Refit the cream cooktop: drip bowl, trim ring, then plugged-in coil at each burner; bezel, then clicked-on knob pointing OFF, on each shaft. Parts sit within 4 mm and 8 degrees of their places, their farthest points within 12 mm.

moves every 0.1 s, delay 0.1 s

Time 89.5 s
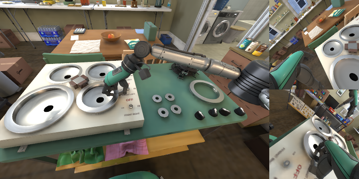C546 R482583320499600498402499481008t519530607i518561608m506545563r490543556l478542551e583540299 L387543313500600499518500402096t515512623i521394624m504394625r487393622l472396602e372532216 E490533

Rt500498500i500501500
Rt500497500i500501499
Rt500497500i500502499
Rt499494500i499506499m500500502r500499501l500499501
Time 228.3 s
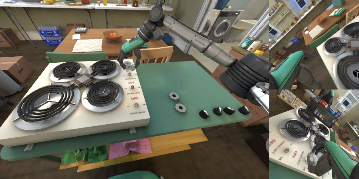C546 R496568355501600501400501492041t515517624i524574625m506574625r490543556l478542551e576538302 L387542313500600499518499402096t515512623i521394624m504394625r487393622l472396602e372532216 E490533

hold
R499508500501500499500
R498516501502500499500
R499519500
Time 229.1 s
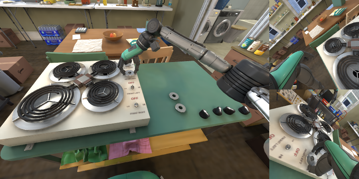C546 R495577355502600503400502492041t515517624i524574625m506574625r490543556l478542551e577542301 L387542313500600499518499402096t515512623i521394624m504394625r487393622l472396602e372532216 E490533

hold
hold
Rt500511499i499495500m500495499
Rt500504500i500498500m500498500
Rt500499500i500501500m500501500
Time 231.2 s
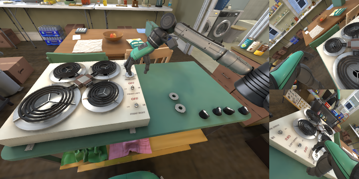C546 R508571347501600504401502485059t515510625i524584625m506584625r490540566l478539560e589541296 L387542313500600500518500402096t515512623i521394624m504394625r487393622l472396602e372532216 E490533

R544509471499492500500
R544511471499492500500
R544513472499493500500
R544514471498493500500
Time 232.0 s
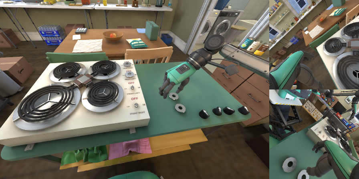C546 R546582322501600503407502464059t515510625i524584625m506584625r490540566l478539560e618540268 L387542313500600499518499402096t515512623i521394624m504394625r487393622l472396602e372532216 E490533

R524511485499496500500
R515509491499498500500
R507505495
R502502498
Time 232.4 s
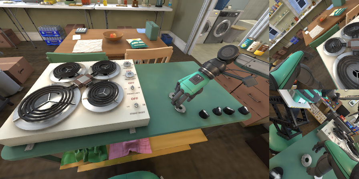C546 R557587315500600502409501459059t515510625i524584625m506584625r490540566l478539560e622537259 L387542313500600500518500402096t515512623i521394624m504394625r487393622l472396602e372532216 E490533

hold
hold
R500506500500499500500
R500512500500498500500
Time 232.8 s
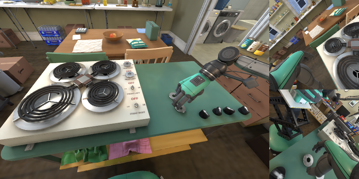C546 R558587315500600502409501458059t515510625i524584625m506584625r490540566l478539560e623537258 L387542313500600499518500402096t515512623i521394624m504394625r487393622l472396602e372532216 E490533

R500514500
R500513500
R500510500
R500508500
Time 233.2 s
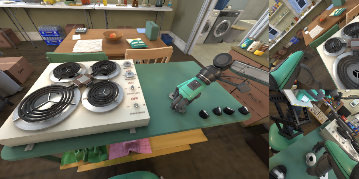C546 R558593315500600501410501457059t515510625i524584625m506584625r490540566l478539560e622538259 L387542313500600499518500402096t515512623i521394624m504394625r487393622l472396602e372532216 E490533

R500505500
hold
hold
Rt500505500i500495500m500495500
hold
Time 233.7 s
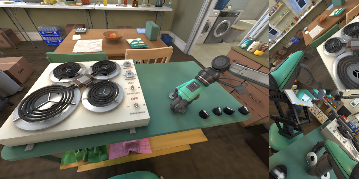C546 R558595315500600501410501457059t515510625i524583625m506584625r490540566l478539560e622539259 L387542313500600500518500402096t515512623i521394624m504394625r487393622l472396602e372532216 E490533

Ri500495500
Rt500504500i500495500m500495500
Rt500504500i500495500m500495500
Rt500504500i500495500m500495500
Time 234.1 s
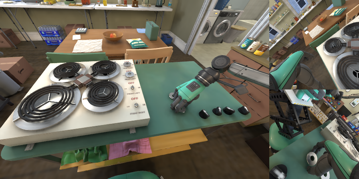C546 R558595315500600502410501457049t515513625i524577625m506578625r490540566l478539560e622538259 L387542313500600499518500402096t515512623i521394624m504394625r487393622l472396602e372532216 E490533

Rt500505500i500495500m500495500
Ri500495500m500495500
Rt500500499i499500500m500498500
Rt500506499i499498499
Rt500512498i499496499m500496498r500500497l501501498
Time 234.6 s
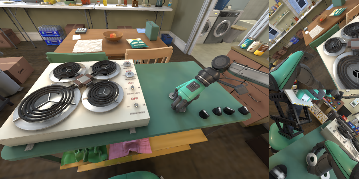C546 R558595315500600501410501457044t515514625i524573626m506573626r490540566l478539560e622538259 L387542313500600500518500402096t515512623i521394624m504394625r487393622l472396602e372532216 E490533

Rt501517498i499493499m500494498
R500496500r500500497l501501497
R500489500i499492499m500493498r500500497
R496481501501502500500r500500497l500500498
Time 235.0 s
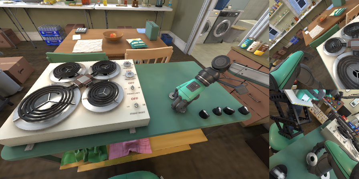C546 R558595315500600501410501457042t515516624i524573625m506573625r490540563l479540557e622538259 L387542313500600499518500402096t515512623i521394624m504394625r487393622l472396602e372532216 E490533

R488474503500505500500r500500497l500500498
R477472506500508500500
R464473509500512500500r500501497l500501498e494500515
R457476512500516500500
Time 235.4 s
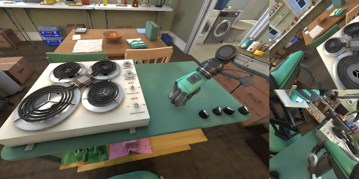C546 R552585316500600502407501463042t515516624i524573625m506573625r490540560l479540555e621538261 L387542313500600500518500402096t515512623i521394624m504394625r487393622l472396602e372532216 E490533

R454479513500517500500
R452482512500517501500r500501498l500501498
R451484513501518501500
R451485513501519501500
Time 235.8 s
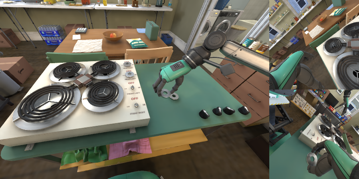C546 R532575322501600501401501487042t515516624i524573625m506573625r490541558l478541553e616539271 L387542313500600499518500402096t515512623i521394624m504394625r487393622l472396602e372532216 E490533

R451487513500518501500r499501499l500500499
R454490512500517501500e475498528
R458492511501516500500
R466495509501513500500
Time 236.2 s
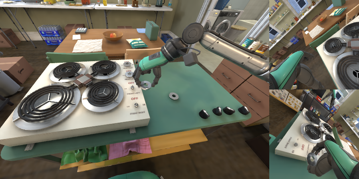C546 R511569327500600501401500514042t515516624i524573625m506573625r490542556l478542551e605540284 L387542313500600499518500402096t515512623i521394624m504394625r487393622l472396602e372532216 E490533

R476498507501509501500
R487501504501505501500
hold
hold
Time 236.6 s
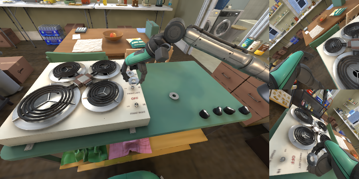C547 R500568330500600502404500528042t515516624i524573625m506573625r490542556l478542551e598539290 L387542313500600499518500402096t515512623i521394624m504394625r487393622l472396602e372532216 E490533

hold
hold
R499507501499500500500
R498515502498500501500
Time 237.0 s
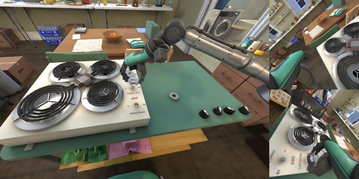C547 R500568330500600502404499528042t515516624i524573625m506573625r490542556l478542551e598539290 L387542313500600499518500402096t515512623i521394624m504394625r487393622l472396602e372532216 E490533

R499518502
R500516501
R500513500
R500510499
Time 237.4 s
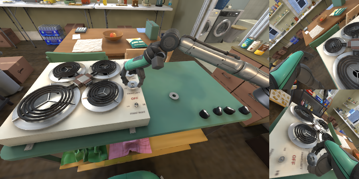C547 R499575331499600501404499528042t515516624i524573625m506573625r490542556l478542551e598542290 L387542313500600499518499402096t515512623i521394624m504394625r487393622l472396602e372532216 E490533

R500505499
hold
hold
Rt500508499i500496499m500496499
Rt500501500i500499500m500499500
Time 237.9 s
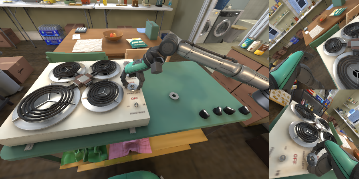C547 R499578331499600501404499528042t515516624i524573625m506573625r490542556l478542551e598543290 L387542313500600499518500402096t515512623i521394624m504394625r487393622l472396602e372532216 E490533

Rt500499500i500501500m500501500
Rt500499500i500502500m500502500
R500500500t500498500i500503500m500503500
Rt500498500i500503500m500503500
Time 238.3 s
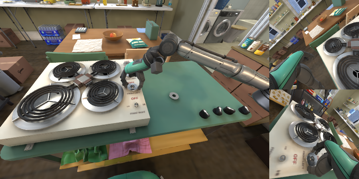C547 R499578331499600501404499528046t515514624i524575626m506575625r490542556l478542551e598543290 L387542313500600499518500402096t515512623i521394624m504394625r487393622l472396602e372532216 E490533

Rt500493500i500509500m500509500r500500503l501498502
Rt500496500r500499504l501498503
Rr501497505l501498505
Rr500499506l500499504
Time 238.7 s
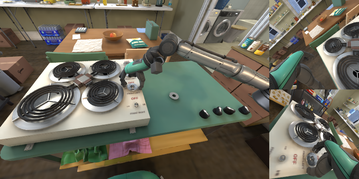C547 R499578331499600501404499528059t515509624i524583626m506583625r490541559l478540554e598543290 L387542313500600499518500402096t515512623i521394624m504394625r487393622l472396602e372532216 E490533

R500496500
R500489500t500501500r500501503l500500502
R504482500500499500500r500500502l501500502
R511478500500497500500r500500502
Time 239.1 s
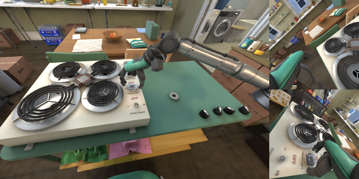C547 R499575331499600501404499528060t515509624i524584625m506584625r490541564l478539557e598543290 L387542313500600499518499402096t515512623i521394624m504394625r487393622l472396602e372532216 E490533

R523482501500493499500l501500502e511490492
R536491501500489499500l500500501
R544500502500486500500
R548510502500485500500
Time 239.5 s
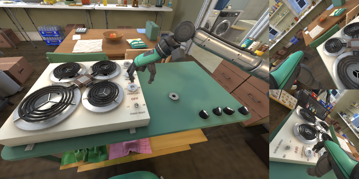C546 R511570332500600501401500516059t515510624i524584625m506584625r490541566l479539559e603540287 L387542313500600500518500402096t515512623i521394624m504394625r487393622l472396602e372532216 E490533

R548515502500485500500
R548517502500485499500
R547519502500485499500
R546521502500485499500
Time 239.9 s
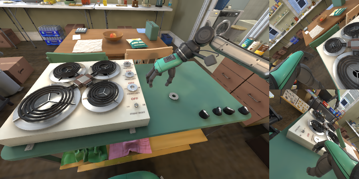C546 R533576332500600501400500493059t515510624i524584625m506584625r490541566l478539559e611541277 L387542313500600499518500402096t515512623i521394624m504394625r487393622l472396602e372532216 E490533

R543520502500487499500e509498488
R537519501500488500500
R529515501500490500500
R521511501501493499500
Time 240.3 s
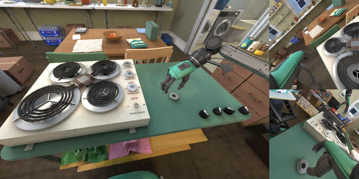C546 R550585333500600501404500474059t515510624i524584625m506584625r490541566l478539559e615541272 L387542313500600499518500402096t515512623i521394624m504394625r487393622l472396602e372532216 E490533

R512506500
R504502500500499499500
hold
R500500500
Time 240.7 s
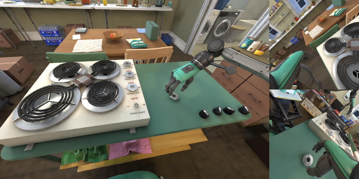C546 R555587333501600502405501469059t515510624i524584625m506584625r490541566l478539559e616542271 L387542313500600500518500402096t515512623i521394624m504394625r487393622l472396602e372532216 E490533

hold
R500503499
R501509499500500501500
R501513499
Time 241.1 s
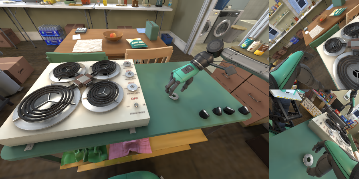C546 R555588333501600502405501469059t515510624i524584625m506584625r490541566l478539559e616542271 L387542313500600499518500402096t515512623i521394624m504394625r487393622l472396602e372532216 E490533

R500513500
R500511500
R500510500
R500507499
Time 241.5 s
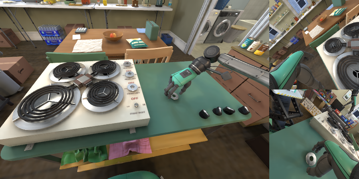C546 R555594333500600501405501469059t515510624i524584625m506584625r490541566l478539559e616543270 L387542313500600499518500402096t515512623i521394624m504394625r487393622l472396602e372532216 E490533

hold
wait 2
Rt500505500i500495500m500495500
hold
Ri500495500m500495500
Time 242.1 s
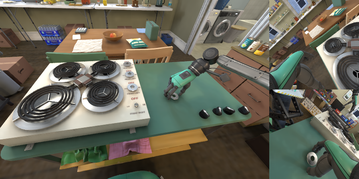C546 R555595333500600502405501469058t515510624i524583626m506583625r490541566l478539559e616543270 L387542313500600499518500402096t515512623i521394624m504394625r487393622l472396602e372532216 E490533

Rt500504500i500495500m500495500
Rt500504500i500495500m500495500
Rt500504500i500495500m500495500
Rt500504500i500494500m500495500
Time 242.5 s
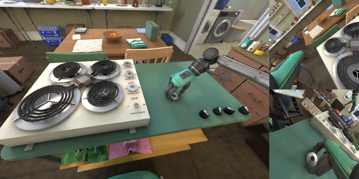C546 R555595333500600502405501469046t515515624i524576626m506576625r490541566l478539559e616543270 L387542313500600499518500402096t515512623i521394624m504394625r487393622l472396602e372532216 E490533

Rt500499500i500494500m501500500
Rt500504500i500498500m500499500
Rt501510499i499497499m500497499r500500498l500501498
Rt501517497i499495498m500494498r500500497l501500497
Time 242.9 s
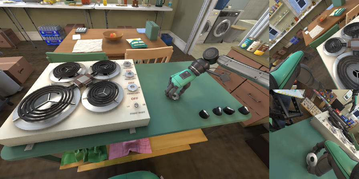C546 R555595333500600502405501469044t515514625i524573626m507575625r490541566l478539559e616543270 L387542313500600499518500402096t515512623i521394624m504394625r487393622l472396602e372532216 E490533

Rm500493498l501501497
R500496500t501516497i499492498m500492498r500500497l501501497
R500490500i499491499r500500497
R497481498500498500500l500500498
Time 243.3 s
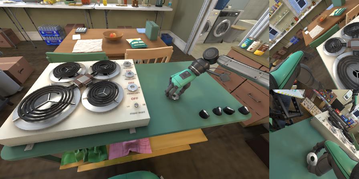C546 R555594333500600501405501469041t515517624i524574625m506574625r490541563l479540556e616543270 L387542313500600499518499402096t515512623i521394624m504394625r487393622l472396602e372532216 E490533

R491474495500497500500r500500497l500500498
R481471490500495500500
R470471484500492500500r500501497l500501498
R463474480499489500500e490497515
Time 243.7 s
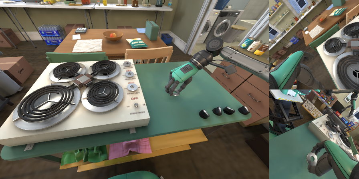C546 R551584331500600502406501465041t515517624i524573626m506574625r490541560l479540553e615542272 L387542313500600499518500402096t515512623i521394624m504394625r487393622l472396602e372532216 E490533

R460478479499488500500e487497518
R458482478500488500500r500501498l500501499
R457484477500488500500
R457485477500488500500
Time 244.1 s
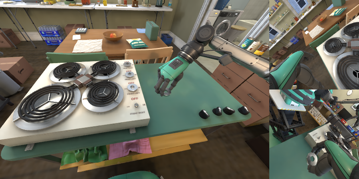C546 R533575322500600501414501449041t515517624i524573626m506574625r490542557l478541552e610542279 L387542313500600500518500402096t515512623i521394624m504394625r487393622l472396602e372532216 E490533

R457487477499488500500
R459490478499489500500e474500523
R463492481500490500500e475498520
R471495485500492500500
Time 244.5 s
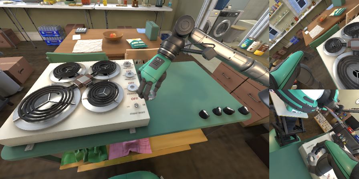C546 R515569312501600501424501435041t515517624i524573626m506574625r490542556l478542551e599542289 L387542313500600499518499402096t515512623i521394624m504394625r487393622l472396602e372532216 E490533

R480499489500494501500
R488501493500497501500
hold
hold
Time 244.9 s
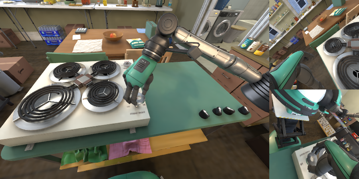C546 R505568307500600501431501428041t515517624i524573626m506574625r490542556l478542551e592543294 L387542313500600499518500402096t515512623i521394624m504394625r487393622l472396602e372532216 E490533

hold
hold
R499507500500500501500
R497516500501500502500
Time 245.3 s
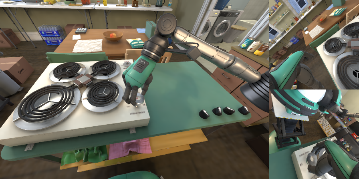C546 R505568306500600501431501428041t515517624i524573626m506574625r490542556l478542551e591543294 L387542313500600499518500402096t515512623i521394624m504394625r487393622l472396602e372532216 E490533

R498519499
R499517499
R500514499
R500510500
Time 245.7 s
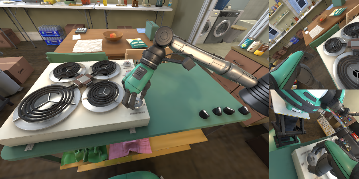C546 R504576306499600502431500428041t515517624i524573626m506574625r490542556l478542551e592546293 L387542313500600499518499402096t515512623i521394624m504394625r487393622l472396602e372532216 E490533

R500505500
hold
hold
Rt501511499i499494499m500494499r500501499
Rt500504500i500498500m500498500r500501500
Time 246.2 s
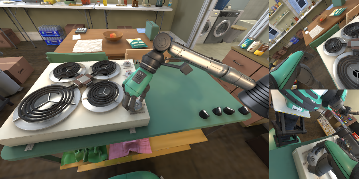C546 R504578306499600502431500428041t515517624i524573626m506574625r490542556l478542551e593547293 L387542313500600499518500402096t515512623i521394624m504394625r487393622l472396602e372532216 E490533

Rt500499500i500501500m500501500r500499500
Rt500499500i500502500m500502500r500499500
Rt500499500i500502500m500502500
Rt500498500i500502500m500502500
